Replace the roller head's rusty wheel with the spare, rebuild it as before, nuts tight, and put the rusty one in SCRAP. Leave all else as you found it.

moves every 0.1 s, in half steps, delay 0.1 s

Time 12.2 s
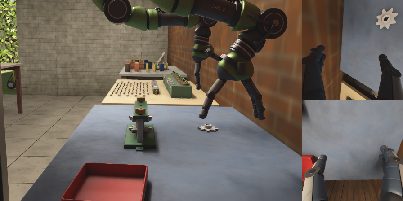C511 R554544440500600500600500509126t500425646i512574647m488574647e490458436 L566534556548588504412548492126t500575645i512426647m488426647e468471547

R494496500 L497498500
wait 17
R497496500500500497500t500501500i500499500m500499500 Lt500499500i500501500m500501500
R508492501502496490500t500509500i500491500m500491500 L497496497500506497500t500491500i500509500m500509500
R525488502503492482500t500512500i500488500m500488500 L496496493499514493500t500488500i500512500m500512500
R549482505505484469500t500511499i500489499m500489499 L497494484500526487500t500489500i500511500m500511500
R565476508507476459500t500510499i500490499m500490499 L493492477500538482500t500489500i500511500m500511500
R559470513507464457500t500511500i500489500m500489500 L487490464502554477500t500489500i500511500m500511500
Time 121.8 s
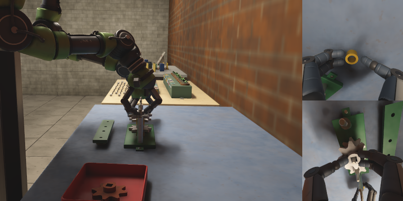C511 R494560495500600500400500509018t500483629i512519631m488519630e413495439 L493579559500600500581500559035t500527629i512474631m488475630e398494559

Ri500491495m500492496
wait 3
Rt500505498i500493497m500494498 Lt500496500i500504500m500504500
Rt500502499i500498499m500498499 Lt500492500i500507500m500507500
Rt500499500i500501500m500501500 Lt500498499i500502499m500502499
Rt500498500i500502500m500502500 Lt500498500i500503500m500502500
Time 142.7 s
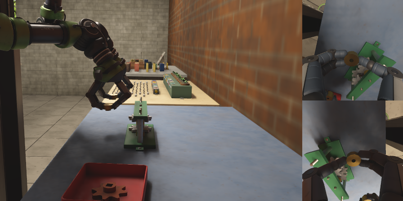C511 R471551480500600500401500514022t500481628i512520630m488519630e395489419 L470551525500600500592500539021t500519628i512481630m488481630e395490580

R614486491500474500500 L613488511
R608496491499476498500 L607496511
R586504492499482498500 L584502509
R557508496499488498500 L556508507
R530508498 L530508504
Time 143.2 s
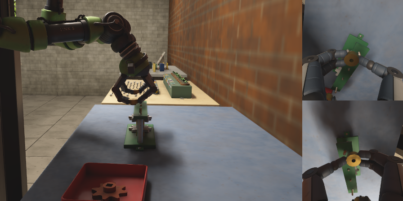C511 R491547478500600500400500498022t500481628i512520630m488519630e399493433 L490547526499600500592501539021t500519628i512481630m488481630e401494567

hold
R502500499500498497500
hold
hold
hold
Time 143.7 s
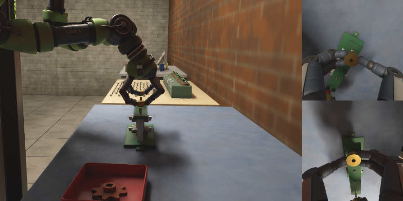C511 R495548478500600499400500495022t500481628i512520630m488519630e401494435 L494548527500600500592500539021t500519628i512481630m488481630e404494565

R497506500501500502500 L498502501
R497512500 L497504503
R497514500 L497508503
R497508500 L497510503
Lt500494498i500508496
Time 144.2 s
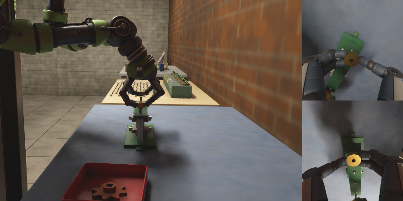C511 R495550478500600500400500495022t500481628i512520630m488519630e401494435 L494549527500600500592500539021t500519628i512481630m488481630e403494565

hold
L497502500
hold
hold
hold
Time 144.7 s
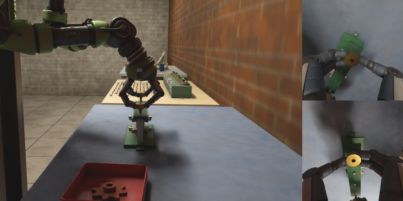C511 R494550478500600500400500495022t500481628i512520630m488519630e401494435 L493550527500600500592500539021t500520629i512481629m488482629e403494565

R499506498 L498506501
R499514498 L498514501
R499518498 L498520501
R497518500500504500500 L500518500500504500500
R497512500500528500500 L498512501500528500500
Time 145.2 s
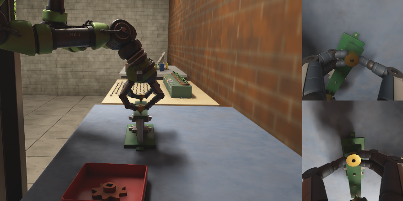C511 R495552478500600500400500495022t500481628i512520630m488519630e401494435 L493552527500600500592500539021t500520629i512481629m488482629e403494565

R497508500500558500500 L498506501500558500500
R499502498500580500500 L498502501500580500500
R499500498500588500500 L498500501502588499500
R499500498499568498500 L500498503500568497500
R499500498499542498500
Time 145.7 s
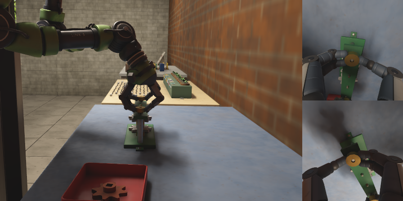C511 R494553478499600501406499534022t500480629i512519630m488519630e405494436 L493554527499600500600501501021t500520629i512482629m488482630e400494565

L500498503t500492496i500506497
hold
hold
hold
R497498500t500506498i500494498m500494498 Lt500494497i500504498m500505498
R497496500t500502499i500498499m500498499 L497494503t500498499i500502499m500502499
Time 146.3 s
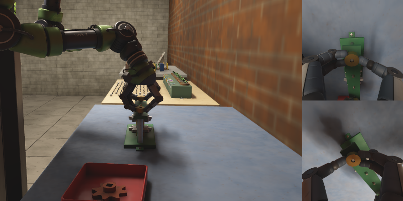C511 R494553478500600500411500545022t500480629i512519630m488519630e408495437 L493554527500600500599500489021t500520629i512482629m488481630e398493565

R496488501t500499500i500501500m500501500 L496488501t500501500i500499500m500499500
R493482501500498500500t500498500i500502500m500502500 L493480501t500502500i500498500m500498500
R491474502500488500500t500497500i500503500m500504500 L492472499500490500500t500503500i500497500m500497500
R489472502500476500500t500496500i500504500m500505500 L489468499500478500500t500504499i500496499m500496499
R486478502500468500500t500488502i500512502m500512503 L485478497500468500500t500513501i500488502m500488501
R486488502500462500500t500481513i500519513m500519514 L486488496500462500500t500519513i500481514m500481513
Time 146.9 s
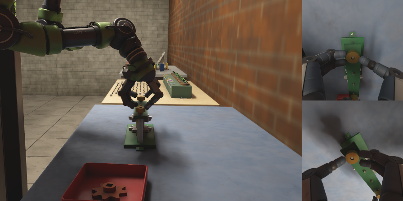C511 R494550478500600500409500541029t500476629i512523631m488523630e406494436 L493550527500600500600500492028t500524629i512478630m488478630e397493566

R487496500500462500500t500485514i500516514m500518515 L489494496500460500500t500519516i500484515m500484515
R489498502500462500500i500509510m500511511 L492498497500462500500
R493498501500472500500t500495505i500505505m500504504 L493498498500472500500i500494505m500494505
Rm500501502
hold
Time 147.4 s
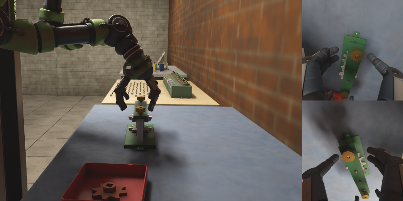C511 R491549478499600500402499518069t500457644i512542645m488544646e402494434 L491549527500600500599500517070t500546645i512458645m488458645e399493567

hold
hold
hold
R482500492502500499500 L485500486
R466500485 L471500472
R445500476 L456500458
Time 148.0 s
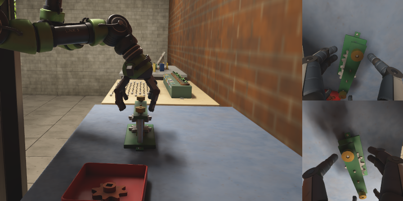C511 R491549478499600500401499515072t500455645i512544647m488544647e402493434 L490549526500600500598500520073t500546645i512455646m488455646e399493567

R434500475 L447500453
R431500488 L440500467498500501500
R433500508 L436500487t500497500
R455500539t500506501 L445500521t500495500
R481498561500500500500 L463500553t500495501
